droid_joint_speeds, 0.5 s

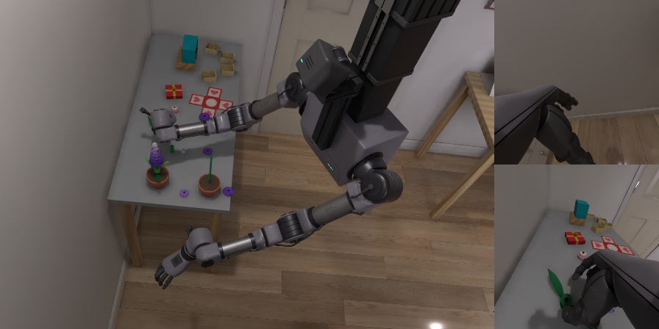R joints 20 28 64 -12 -97 139, 439 -630 821, 26 -27 -93, -81 -58 -6, 31, tips 15 15 124, 23 78 126, 5 44 74, -11 40 66, -27 38 59. L joints 30 -15 50 158 45 -166, 623 -2 734, 0 0 -100, -100 0 0, 96, tips 15 12 123, 26 -105 124, 5 -106 125, -16 -106 122, -40 -102 103. Torso joints 460. Base. Camera 820 596 2296, -35 -48 -80, -88 46 11

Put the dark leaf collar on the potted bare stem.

[0.06, -0.06, -0.26, -0.06, 0.20, 0.05, 0.76, 0.000, 0.012, 0.000, 0.000, -0.010, 0.000, 0.000, 0.000, 0.000, 0.000, 0.000, 0.000, 0.000, 0.000, 0.000, 0.00, 0.00, 0.00, 0.00, 0.00, 0.00, 0.00, 0.000, 0.000, 0.000, 0.000, 0.000, 0.000, 0.000, 0.000, 0.000, 0.000, 0.000, 0.000, 0.000, 0.000, 0.000, 0.000, 0.000, 0.000, 0.000]
